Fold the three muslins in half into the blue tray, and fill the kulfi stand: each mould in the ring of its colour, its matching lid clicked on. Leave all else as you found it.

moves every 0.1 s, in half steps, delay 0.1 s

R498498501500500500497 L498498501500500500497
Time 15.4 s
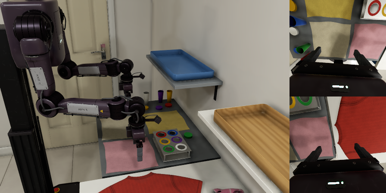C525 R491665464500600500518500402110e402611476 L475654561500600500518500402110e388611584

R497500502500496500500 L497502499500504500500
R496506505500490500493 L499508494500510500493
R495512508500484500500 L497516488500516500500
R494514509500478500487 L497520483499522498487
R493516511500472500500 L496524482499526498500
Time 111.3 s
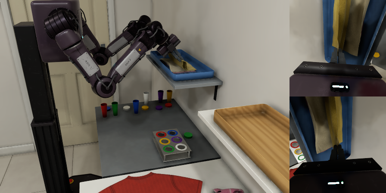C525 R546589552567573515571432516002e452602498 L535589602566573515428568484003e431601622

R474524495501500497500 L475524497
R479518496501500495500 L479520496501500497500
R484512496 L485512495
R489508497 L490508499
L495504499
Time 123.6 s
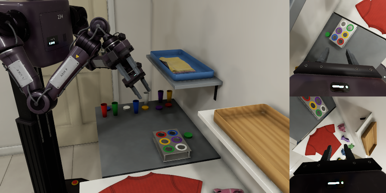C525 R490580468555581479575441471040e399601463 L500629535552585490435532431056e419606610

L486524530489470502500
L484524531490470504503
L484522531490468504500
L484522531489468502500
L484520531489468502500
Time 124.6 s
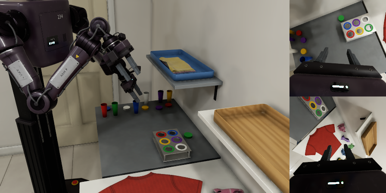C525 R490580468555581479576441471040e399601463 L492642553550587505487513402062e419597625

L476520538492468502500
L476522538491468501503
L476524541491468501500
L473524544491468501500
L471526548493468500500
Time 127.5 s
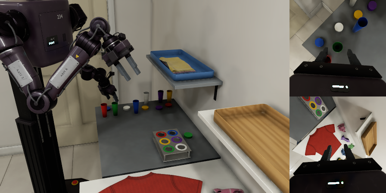C525 R490580468555581479575441471040e400601463 L448670606525591534579501439065e368581627

L502514503499500498497
L503520505
L504522507
L504524507
L503524505
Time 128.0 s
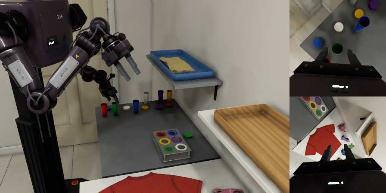C525 R489580468555581479575441471040e400601463 L449674607526591533579500439065e367583624

L503524505
L503522505
L503518505
L502512503
L501504502
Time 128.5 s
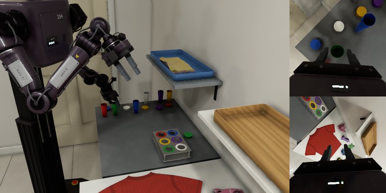C525 R490580468555581479576441471040e400601463 L451680609526591533579500439062e367586621

hold
hold
L497498499500500500497
hold
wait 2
L497500499500500500497
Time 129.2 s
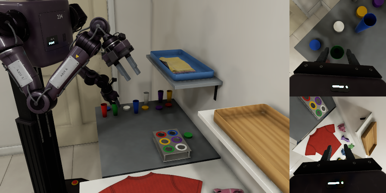C525 R490580468555581479575441471040e400601463 L451681609526591533579500439059e367586621

Le509502506
L497498499500500500497
hold
L500498500502500499497
hold
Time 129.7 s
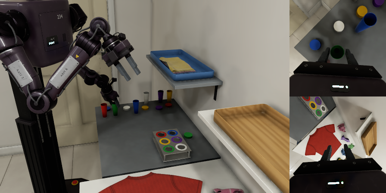C525 R490580468555581479575441471040e400601463 L451681609526591533579500439053e367586621

L497500499500500500497
hold
L497498499500500500497
hold
L500498500500500500497
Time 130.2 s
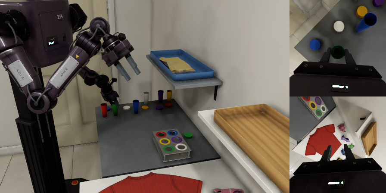C525 R490580468555581479575441471040e400601463 L451681609526591533579500439044e368586621

hold
L497500499500500500497
hold
hold
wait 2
L498482497
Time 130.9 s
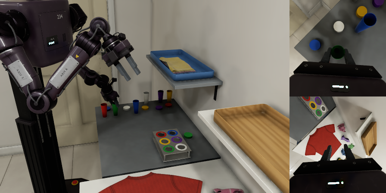C525 R490580468555581479575441471040e400601463 L451681609526591533579500439041e368586621

L500464493
L516458476500510500500
L532464457500520500500e538506528
L544472445500526500500
L549480442500530500500
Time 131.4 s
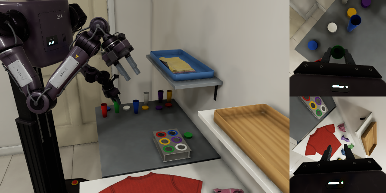C525 R489580468555581479575441471040e400601463 L456673602529591531572500431041e371586625

L550488444500532500500
L549490442500532500500
L550490439499532498500
L551492438499532498500
L550492436500532500500
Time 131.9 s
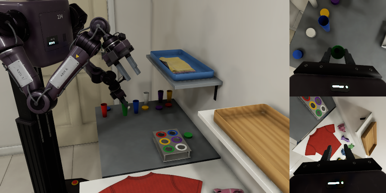C525 R490580468555581479575441472040e400601463 L471670586537591521549500413041e384592627

L554492434500532500500
L555492429500532500500
L554492423500532500500
L552492421499530498500
L551492419499530498500
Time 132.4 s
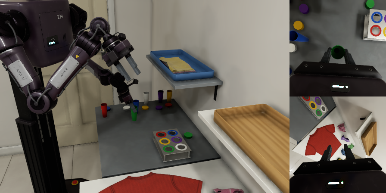C525 R490580468555581479576441472040e400601463 L486669567541591509520501402041e396600620

L550492418500528500500
L549492419498528501500
L548492417498528501500
L546494418499526498500
L546494418499524498500
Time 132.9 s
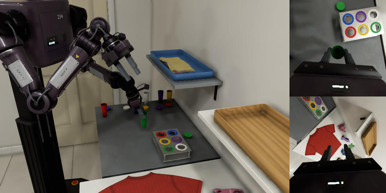C525 R490580468555581479575441471040e399601463 L500667545542591498493500400041e408608607

L549494419500524500500
L548494417500524500500
L546494418499524498500
L547496420499522498500
L550496420500520500500
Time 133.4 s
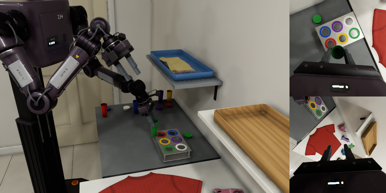C525 R490580467555581479575441471040e399601463 L514667522541591488471500404041e422610590

L549496423500518500500
L548496426500518500500
L542498434497514499500
L534498449497510499500
L523498465500508500500
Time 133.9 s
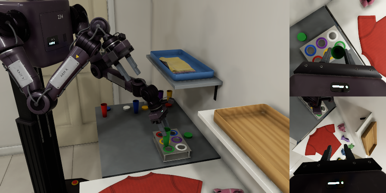C525 R490580467555581479575441471040e399601463 L527667502538591481456500410041e438605573

L515496479
L505498492
hold
hold
L498498501
hold
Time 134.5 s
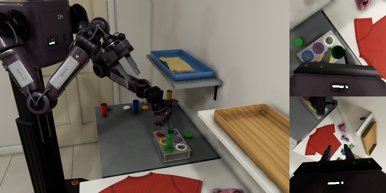C525 R489580467555581479575441471040e399601463 L531667498537591481454500411041e442602567

L498502501
L495506503
L495512503
L495520503
L497524502
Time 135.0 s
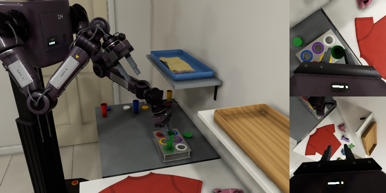C525 R489580467555581479575441471040e399601463 L530669498537591481454500411041e442602567

L497526499
L497528499
L498528501
L497524502
L497520502
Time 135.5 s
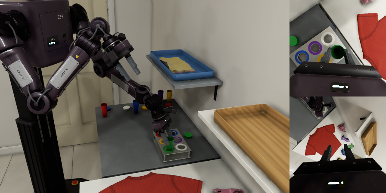C525 R490580467555581479575441471040e399601463 L530677498537591481454500411041e443601565

L498516501
L498510501
L497506502500502500500
hold
hold
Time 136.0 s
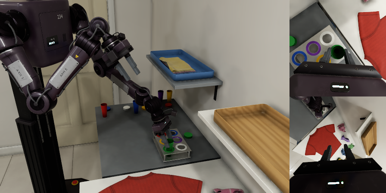C525 R489580467555581479575441471040e399601463 L530680498538590480453500412041e444600564

L496504505501500502511
L496500505
L493494504
L493486504
L490476506
L486470508
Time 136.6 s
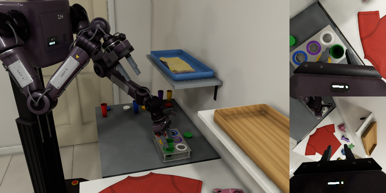C525 R490580467555581479575441471040e399601463 L530679498537591480453500412052e443601565

L485466507e494506518
L487468506
L491476505
L492484502
hold
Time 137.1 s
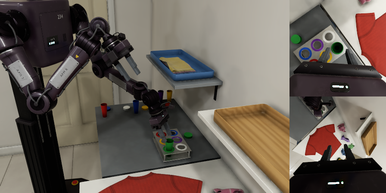C525 R489580467555581479575441471040e399601463 L527671500537591480453500412052e440603570

L498496501
hold
hold
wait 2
L497496502
hold
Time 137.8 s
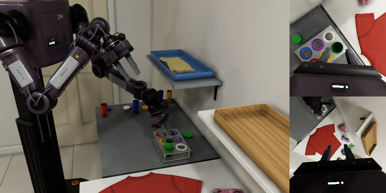C525 R489580467555581479575441471040e399601463 L527670500537591480453500412052e440604570

hold
hold
L485494514500496500500
L472488527500492500505
L457482541499490498500
L449478550499488498508
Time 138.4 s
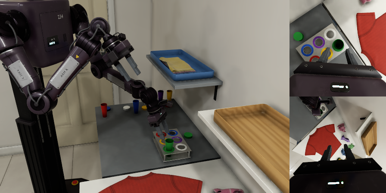C525 R490580467555581479576441471040e399601463 L524669502538591482456500410052e437605574

L440480560500484500500
L438484564500482500500
L437492566500480500500
L440498570500480500500
L442500573501478502500
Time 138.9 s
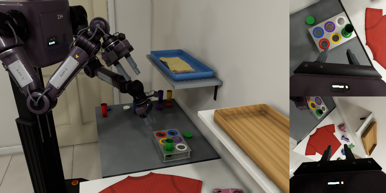C525 R489580467555581479575441471040e399601463 L508664519541590487470500405060e423610590

L442502573501476502503
L443502575500476500500
L444504577502476499500
L445504576502476499500
L445504576500474500500
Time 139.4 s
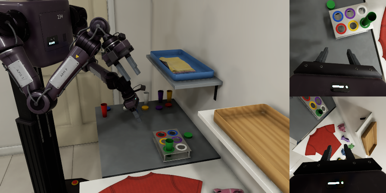C525 R489580467555581479575441471040e399601463 L493665539542591496492500400063e411607609

L443504575500472500500
L443506575500472500500
L440506574500474500500e485464556
L438504571503472501500e491462555
L436504567503470501500e496462547
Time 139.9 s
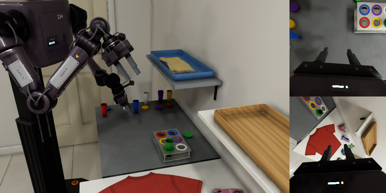C525 R489580468555581479575441471040e400601463 L478667560542591507517499401063e404598626

L434504564500470500500e497464542
L432504561500470500500e501468537
L431502556500468500500e505472527
L432502553502468499500e504478518
L433502551502470499500e498484513
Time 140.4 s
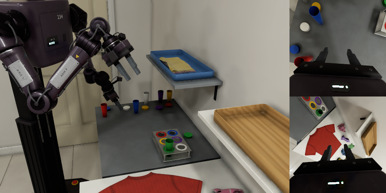C525 R490580468555581479575441472040e400601463 L460668577538591518544499410063e403588637

L431504549501470502500e490486511
L433504551501468502500
L432504553502468499500
L434508552502470499500
L440518555500474500500
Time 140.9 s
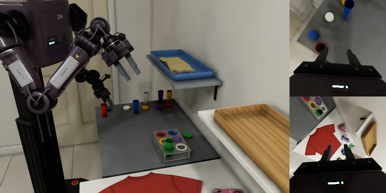C525 R490580468555581479576441472040e400601463 L441669591531591529569500427063e398582641

L453528557500480500500
L478542544500488500500
L500548523
L508538509
L507524503
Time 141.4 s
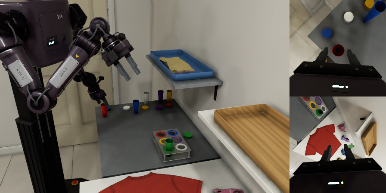C525 R489580468555581479575441472040e400601463 L433678604526591533579500439063e389575644

L502512499
hold
L497498499
hold
L497498499500500500497
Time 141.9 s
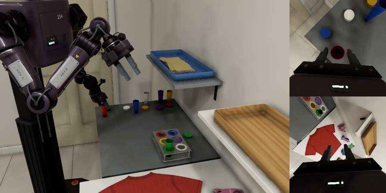C525 R490580468555581479575441471040e400601463 L434681604526591533579500439063e388576643

hold
hold
hold
L497498499500500500497
hold
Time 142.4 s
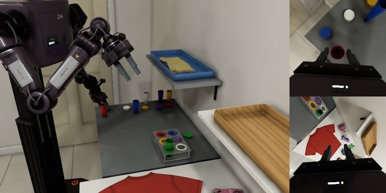C525 R490580468555581479576441472040e400601463 L434681604526591533579500439057e388576643

L499500498500500500497
hold
L497498499500500500497
L497498499
L497498499500500500497
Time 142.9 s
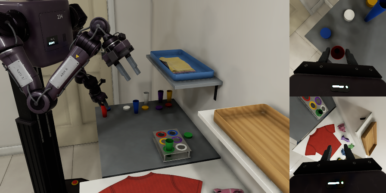C525 R490580468555581479576441472040e400601463 L434681604526591533579500439051e388576643

hold
L497500499502500499497
hold
L499498498500500500497
hold
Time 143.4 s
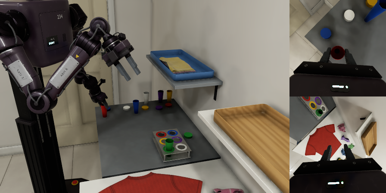C525 R490580468555581479575441472040e400601463 L434681604526591534579500439042e388577643

L497498499500500500497
hold
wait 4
L499500498
L501500497
hold
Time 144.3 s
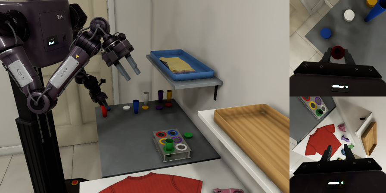C525 R490580468555581479575441472040e400601463 L434681604525591534579501439041e388576643

hold
hold
L501482497
L505466492
L520462479500508500500e530498510
L538466463500518500500e543510504
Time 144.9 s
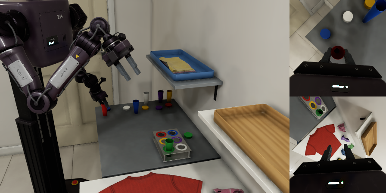C525 R490580468555581479576441472040e400601463 L435678603526591533579500439041e389575644

L549474454500524500500e546518498
L550484448500528500500
L550488448502530499500
L548490447500530500500
L549492449499530498500
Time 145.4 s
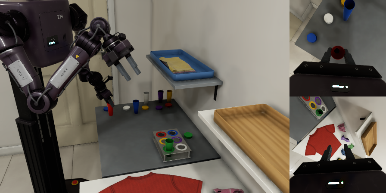C525 R490580468555581479576441472040e400601463 L448672591532591527563501423041e401580643

L549492449499530498500
L549492446500532500500
L551494445500530500500
L554494446500530500500
L557492444499530498500
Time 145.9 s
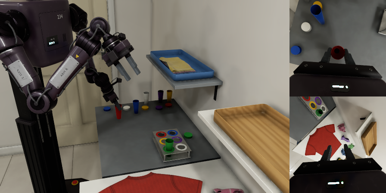C525 R490580468555581479575441472040e400601463 L462670577539591517538501408041e405586639

L560490445497530499500
L561490446498530501500
L562490448500530500500
L564490447500530500500
L566490448500530500500e513538448
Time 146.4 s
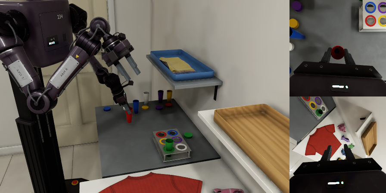C525 R489580468555581479575441472040e400601463 L480668563542591505511500401041e404595629

L567492449499530498500
L569492448499530498500
L569492448500530500500
L569492448500528500500
L568494447500526500500
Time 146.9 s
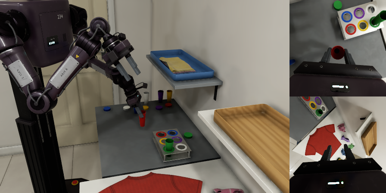C525 R490580468555581479575441472040e399601463 L499667549542591493482500402041e410605614

L567496445500524500500
L566498448499520498500
L556498454499516498500
L544498461500512500500
L530498472500508500500
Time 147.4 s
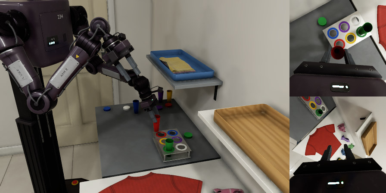C525 R490580467555581479576441471040e399601463 L518667534539591484462500407041e425608598

L517498482
L506498494500502500500
L500498500
hold
hold
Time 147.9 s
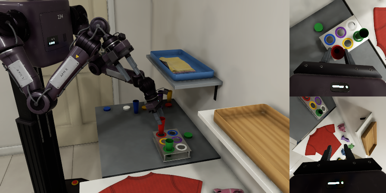C525 R489580468555581479575441472040e399601463 L523667530538591483458500409041e430607594

hold
L499504498
L499510498
L498516501
L497520502
L498522501
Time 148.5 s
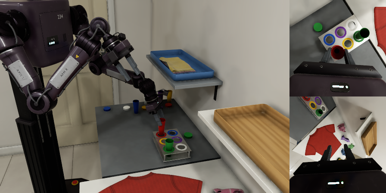C525 R490580467555581479575441471040e399601463 L523669530538591483458500409041e431607593

L497526499
L497526499
L497524499
L498520501
L498518501
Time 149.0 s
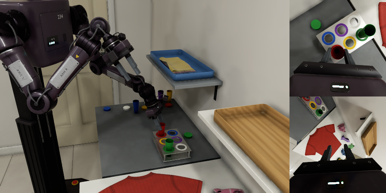C525 R490580468555581479575441471040e399601463 L523676530538591483458500409041e432607593

L497512499
L497506499
hold
hold
hold
hold
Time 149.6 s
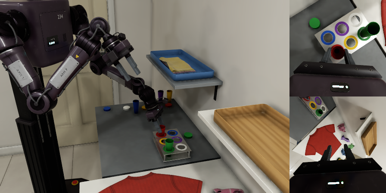C525 R489580467555581479575441471040e399601463 L523679530538591482458500409041e432607593

L496500500
hold
hold
hold
L498500501500500500511
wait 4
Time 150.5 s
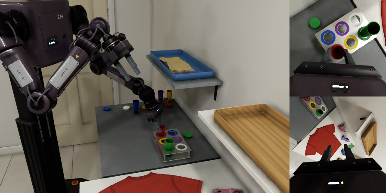C525 R489580467555581479575441471040e399601463 L523680530538591482458500409049e432607593

hold
L496494500
L494488501
L492482502
L490474504
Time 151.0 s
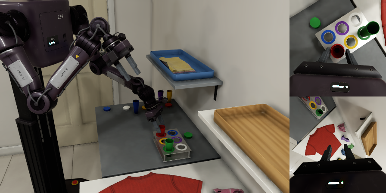C525 R490580468555581479575441471040e399601463 L522678531538591483458500409052e432607594

L487470506
L487468506
L488472503
L489480502
L494486501
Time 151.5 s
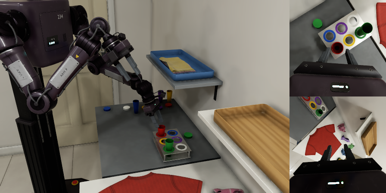C525 R489580468555581479575441471040e399601463 L519671532538591482458500409052e428608596

hold
hold
hold
R496500500
R496504500e503506501 L497496499e508504502
R497510499e503512501 Le507512500
